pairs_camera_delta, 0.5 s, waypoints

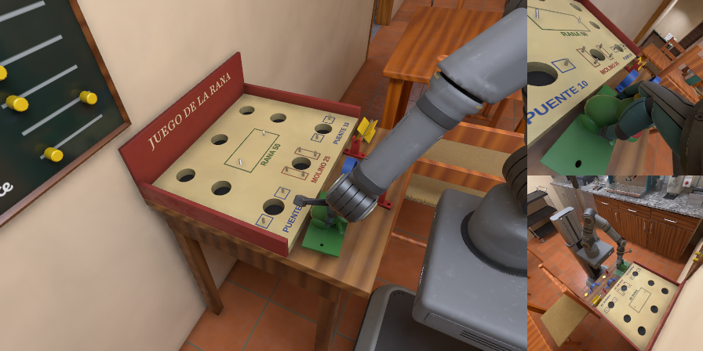R 149 81 717, -8 66 75, 37 -68 64, 44, tips 12 10 105, 17 69 105, 3 64 106. Base. Camera 623, -8 -71 -70

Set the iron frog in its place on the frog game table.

position x=-42 y=-73 z=+5 rotation rx=+0.2 ry=+0.7 rz=+0.8 grip=-15 thumb thumb_x=+3 thumb_y=+32 thumb_z=-8 index index_x=+0 index_y=-20 index_z=-4 middle middle_x=+1 middle_y=-13 middle_z=-4 | base forward=+0 left=+0 turn_left=+0.0
